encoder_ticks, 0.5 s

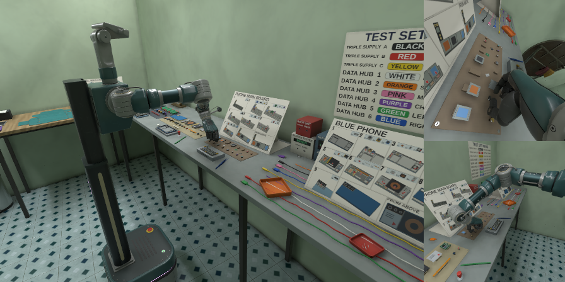R joints 94 17 -121 81 -93 99 -13, 543 -127 14, 3 -6 -100, -23 -97 5, 3, tips 17 33 107, 18 60 108, 7 43 74, -10 40 66, -21 39 60. Torso joints 693. Base. Camera -192 -1189 565, 51 76 -39, 82 -58 -5
3116,2239,671,2972,992,3179,1901,3,17,33,107,18,60,108,7,43,74,-10,40,66,-21,39,60,693,0,0,2048

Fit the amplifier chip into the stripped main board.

3104,2232,668,2959,986,3171,1900,3,17,33,107,18,60,108,7,43,74,-10,40,66,-21,39,60,693,0,0,2048
